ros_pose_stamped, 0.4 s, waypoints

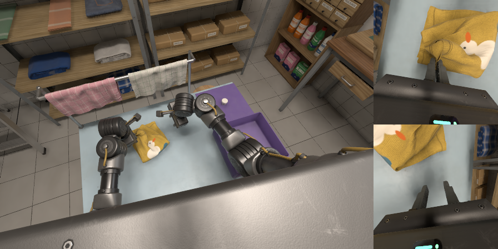R 555 -41 78, 30 20 -93, 91 23 34, 38. L 516 160 56, 28 -12 -95, -91 -34 -22, 5. Base. Head -12 60. Camera 116 -14 788, 49 -10 -87, -21 -98 0
right_pose: {position: {x: 0.5546, y: -0.0413, z: 0.0778}, orientation: {x: 0.598, y: 0.780, z: 0.174, w: 0.060}}
right_gripper: {position: 0.0385}
left_pose: {position: {x: 0.5161, y: 0.1596, z: 0.0561}, orientation: {x: -0.806, y: 0.572, z: -0.150, w: 0.031}}
left_gripper: {position: 0.0054}
base: {forward: 0.0000, left: 0.0000, turn_left: 0.000}
head: {pan: -0.209, tilt: 1.047}

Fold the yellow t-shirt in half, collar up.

right_pose: {position: {x: 0.5501, y: -0.0743, z: 0.0790}, orientation: {x: 0.601, y: 0.780, z: 0.168, w: 0.049}}
left_pose: {position: {x: 0.4975, y: 0.1524, z: 0.0853}, orientation: {x: -0.802, y: 0.573, z: -0.158, w: 0.054}}
left_gripper: {position: 0.0000}
head: {pan: -0.212, tilt: 1.046}
